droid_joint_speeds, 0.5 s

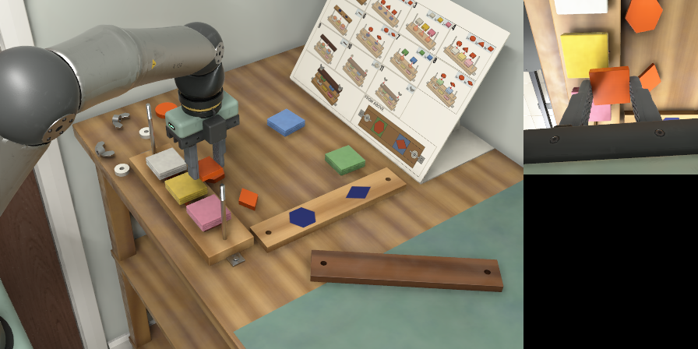R joints 48 33 71 108 -35 65 -58, 498 46 912, 0 0 -100, 100 7 0, 40. Torso joints 397. Camera 90 -766 1662, 41 64 -65, 84 -54 0

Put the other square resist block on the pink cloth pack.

[0.33, -0.06, 0.04, 0.26, -0.02, -0.21, -0.05, 0.73, 0.000]
